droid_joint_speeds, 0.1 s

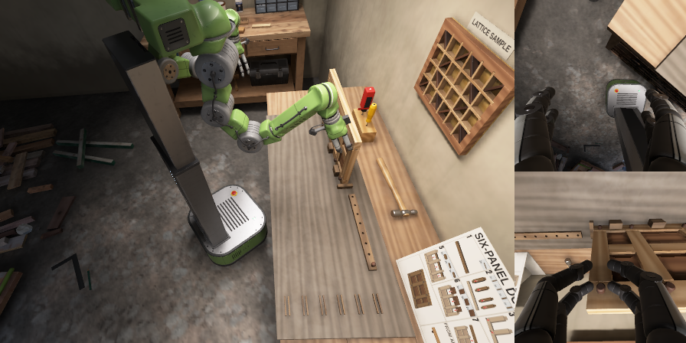R joints 43 -11 36 109 130 140 30, 403 -474 259, 35 -25 -90, 57 82 0, 20, tips 18 -18 146, 18 18 146, -18 19 146, -18 -18 146. L joints 19 -33 88 58 61 -149 132, 425 314 230, 0 0 -100, 0 -100 0, 126, tips 18 74 147, 18 -74 147, -18 -74 147, -18 74 147. Torso joints 816. Base. Camera -218 -873 989, 31 54 -78, 81 -58 -8

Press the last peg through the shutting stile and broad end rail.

[0.04, -0.17, 0.37, -0.24, -0.43, 0.40, -0.73, 0.84, 0.000, 0.000, 0.000, 0.000, 0.000, 0.000, 0.000, 0.000, 0.000, 0.000, 0.000, 0.000, 0.00, 0.00, 0.00, 0.00, 0.00, 0.00, 0.00, 0.00, 0.000, 0.000, 0.000, 0.000, 0.000, 0.000, 0.000, 0.000, 0.000, 0.000, 0.000, 0.000, 0.000, 0.000, 0.000, 0.00]
